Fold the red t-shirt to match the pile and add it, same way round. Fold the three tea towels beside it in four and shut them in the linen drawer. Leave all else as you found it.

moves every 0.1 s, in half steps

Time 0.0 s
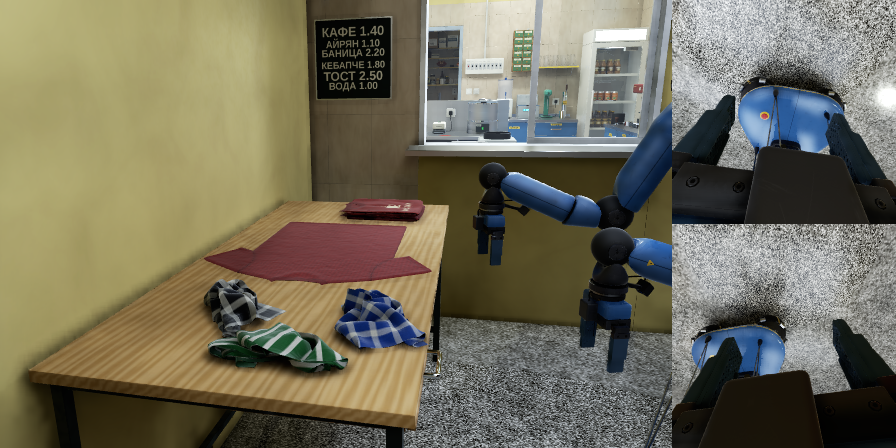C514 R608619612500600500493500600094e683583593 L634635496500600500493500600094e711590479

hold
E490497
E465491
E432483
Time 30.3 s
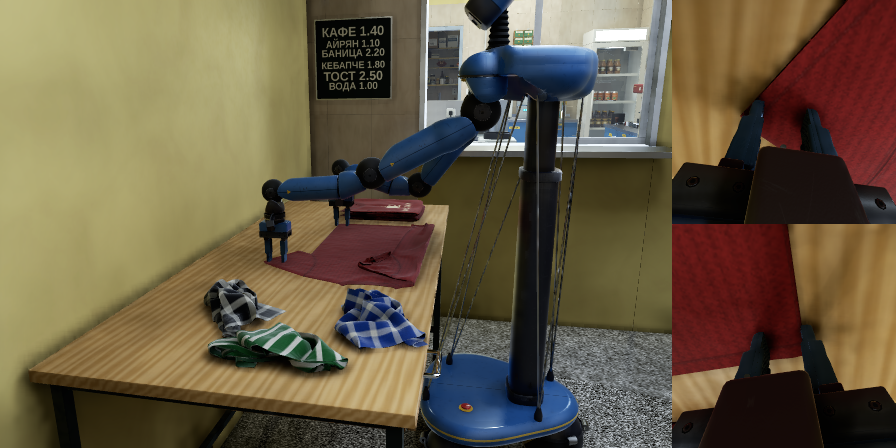C514 R507638788500600500403500523034e582593766 L452638673500600500597500477040e529564659

R500506502 L500506500
R500504500
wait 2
R500504500500500500497 L500504500500500500497
hold
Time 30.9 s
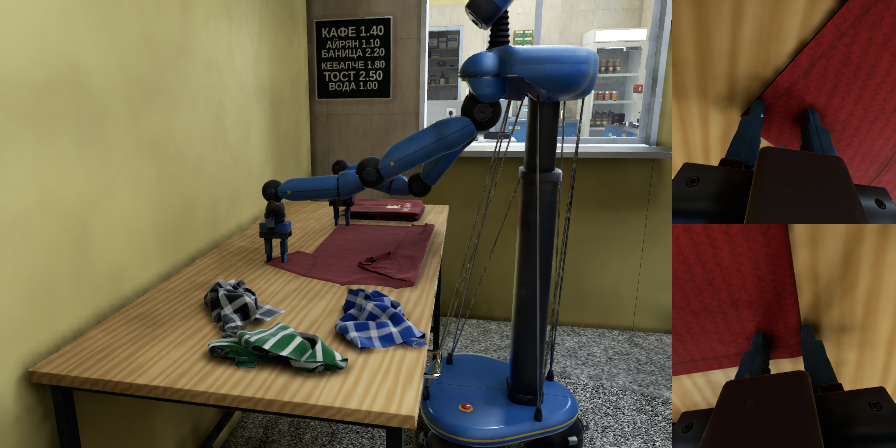C514 R507638788500600500403500523034e582593766 L452638673500600500597500477040e529563659

hold
R500504500500500500497
L500504500500500500497
R498504500500500500497
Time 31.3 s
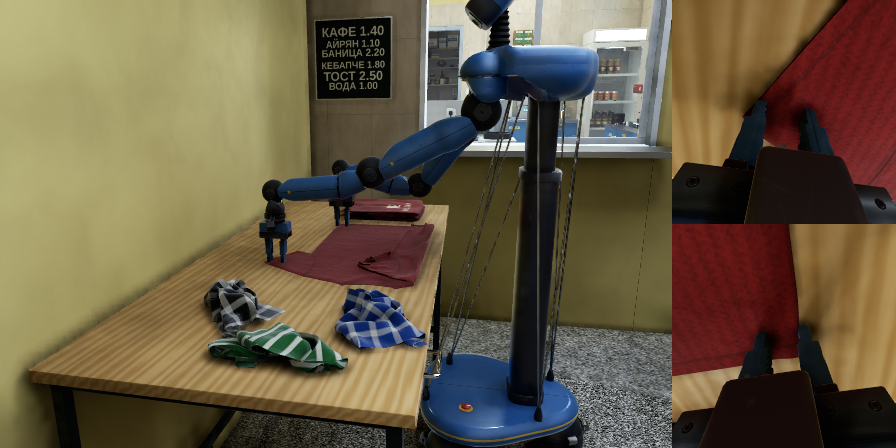C514 R507638788500600500403500523029e582593766 L452638673499600500597501477035e529563659

L500502500500500498497
R498504500500500500497
L500504500500500500497
R500504500500500502497
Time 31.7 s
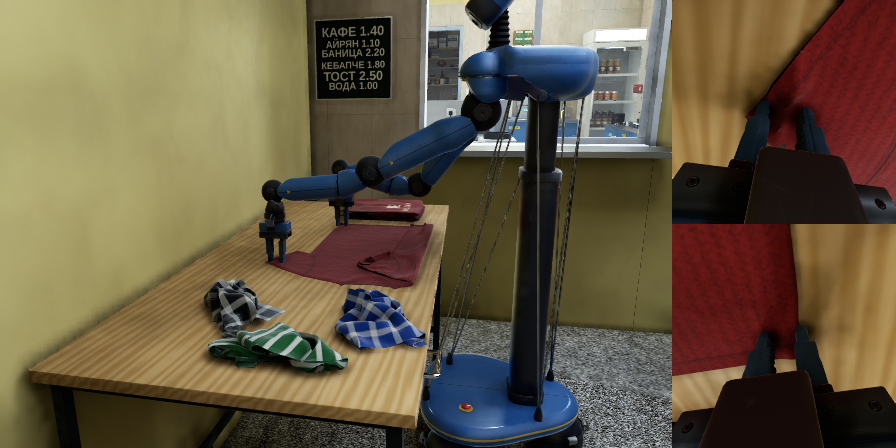C514 R507638788501600500403501523023e582593766 L452638673500600500597500477030e529563659

L500502500500500500497
R500504500500500500497
L500504500500500500497
R498504500500500500497
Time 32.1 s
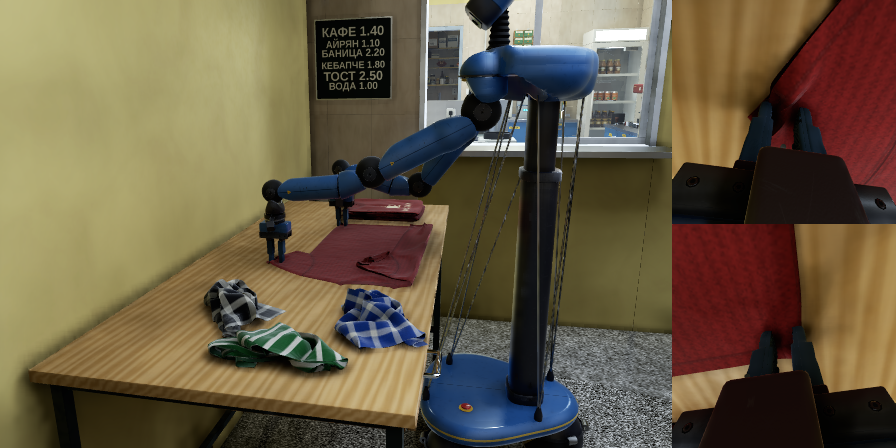C514 R507638788500600500403500523018e582593766 L452638673500600500597500477024e529563659

L500502500500500500497
R498504500500500500497
L500504500500500500497
R500504500500500500497
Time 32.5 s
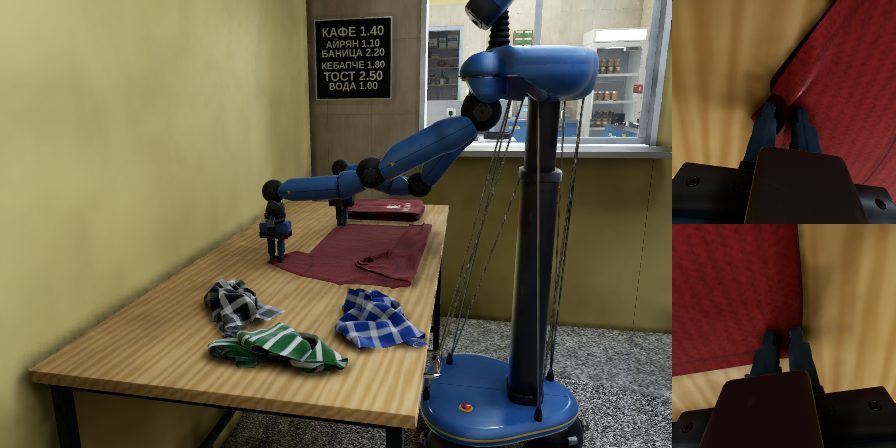C514 R507638788500600500403500523014e582593766 L452638673500600500597501477019e529564659

L500502500500500500497
R500504500500500500497
L500504500500500498497
R500504500500500500497
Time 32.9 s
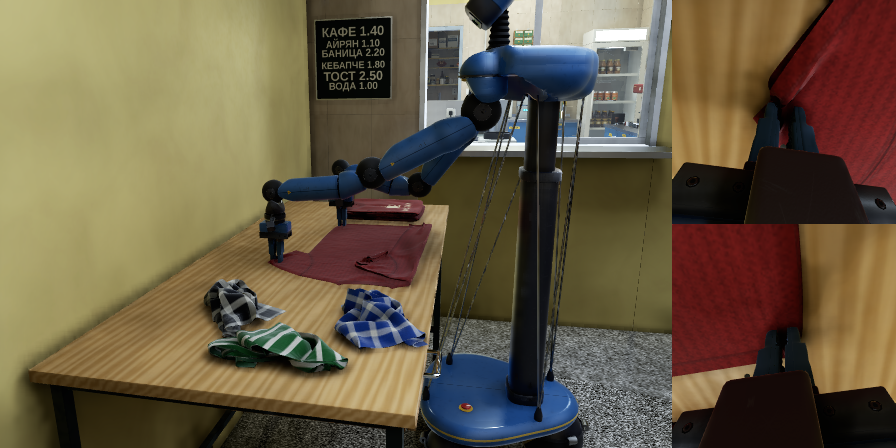C514 R507638788500600500403500523008e582593766 L452638673500600500597500477014e529563659

L500504500500500500497
hold
L500502500500500500497
hold
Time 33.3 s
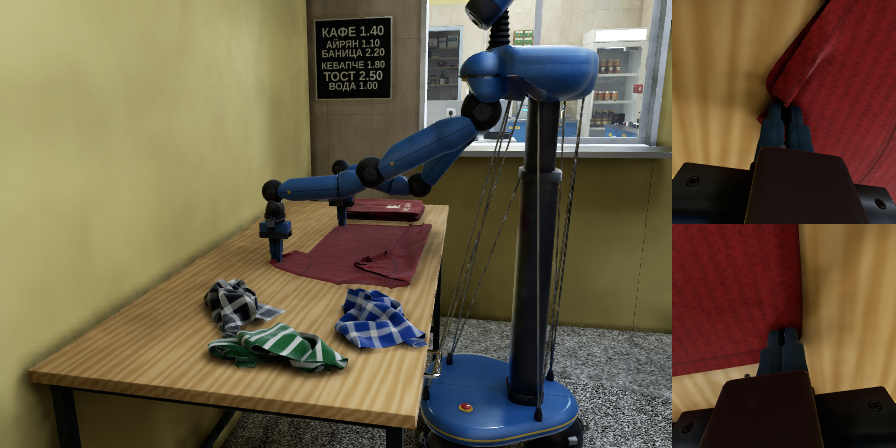C514 R507638788500600500403500523004e582593766 L452638673500600500597500477007e529563659

L500504500500500500497
hold
hold
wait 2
L500502500500500500507
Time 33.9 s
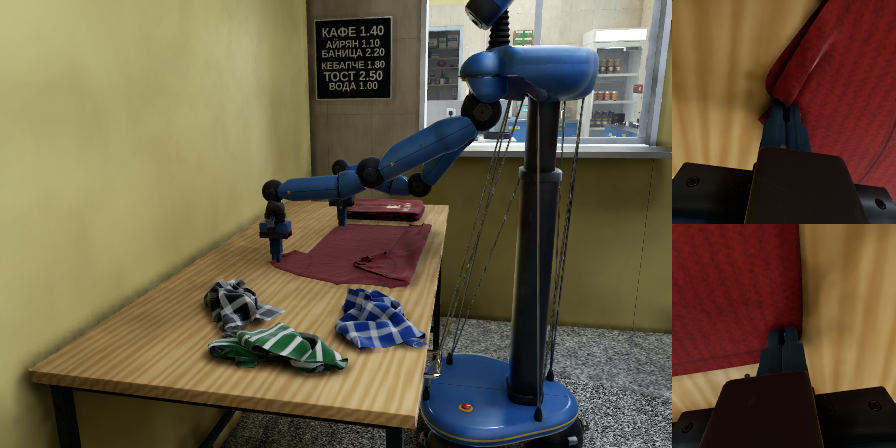C514 R507638788500600500403500523004e582593766 L452638673500600500597500477004e529563659

hold
hold
hold
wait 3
R502498500500500502497 L502492500500500502504
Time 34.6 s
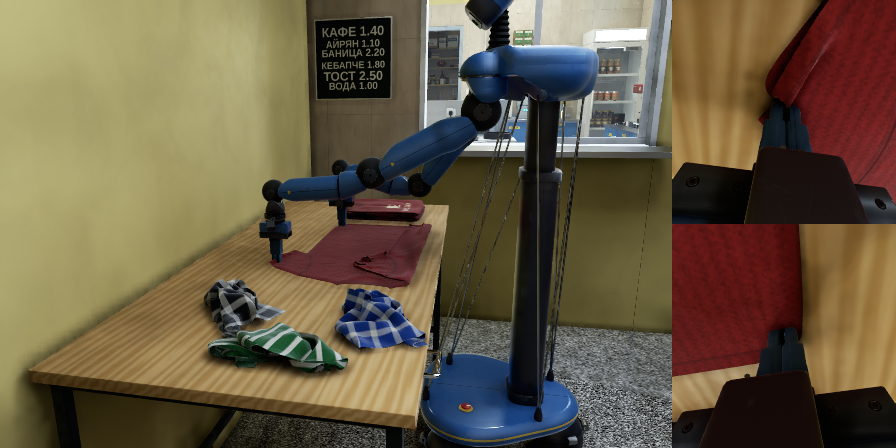C514 R507638788500600500403500523004e582593766 L452637673499600501597501477005e529564659

R504490499501500504500 L504478499501500506500
R506480499501500506500 L509460496503500512500
R510472498502500510500 L517448494504500516500
R514468497503500512500 L525442494505500519500
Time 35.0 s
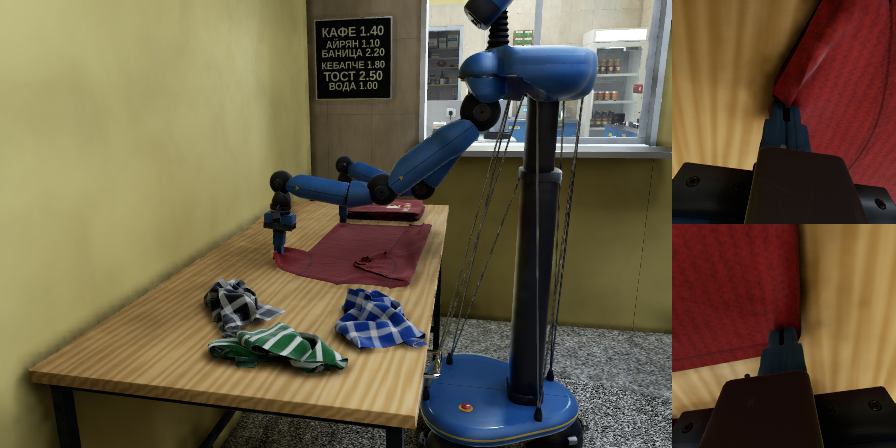C514 R508633788494600502403494523002e585595765 L454629672490599503597511477004e538576658

R516466496503500512500 L529438493505500523500
R518466496503500514504 L535436492506500525500
R523468495504500516500 L545436490507500529500
R527466494504500518500 L555438487507500531500
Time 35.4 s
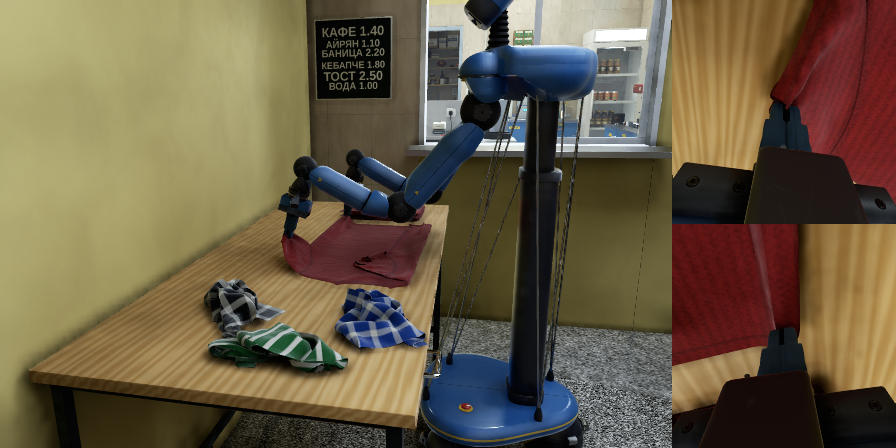C514 R512626787483598504404482523003e592599763 L463615670469595508592532478004e552590655

R533468492504500516500 L562442485506500527500
R536472494503500512500 L566446484505500523500
R537478493502500510500 L572458483504500518500
R539484491502500510500 L576468482503500514500
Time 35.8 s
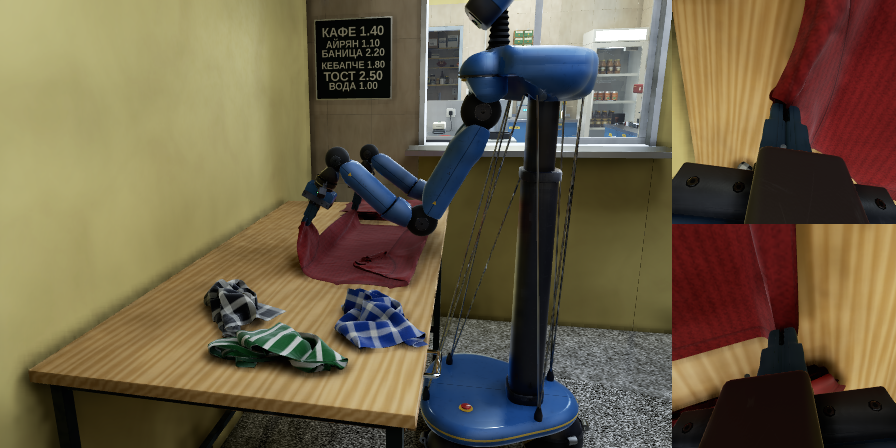C514 R521620785474596507406473522003e601603761 L479604666454588511586548480004e567600652

R541488490502500510500 L578478482502500510500
R543492490502500508500 L580484481501500506500
R545498490501500504500 L584494480
R543502490500500502500 L584504480
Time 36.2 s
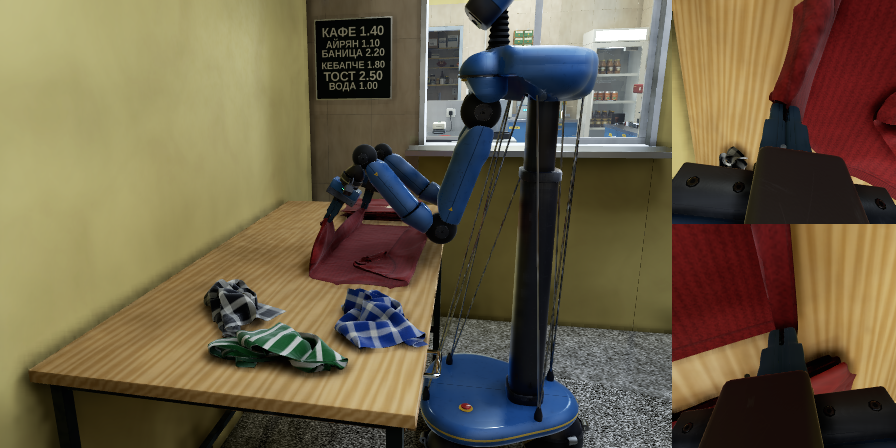C514 R530619782469595508408468522003e611607758 L497601662450586512584551480004e581606649

R541506490 L580514481499500496500
R541512492500500498500 L578522482499500494500
R541516492499500496500 L578532482498500492500
R539520491499500494500 L574538483498500490500
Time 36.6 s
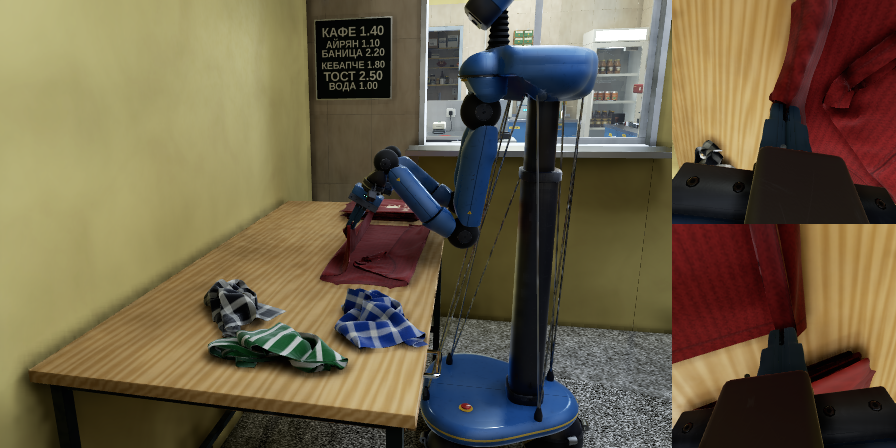C514 R539621781470595507407469522003e620608755 L514607658454588511586547480004e598609647

R537524491498500492500 L568546484497500486500
R533528492498500490500 L564554485496500482500
R529530493498500490500 L556562487495500479500
R525534494497500488500 L551566490495500479500
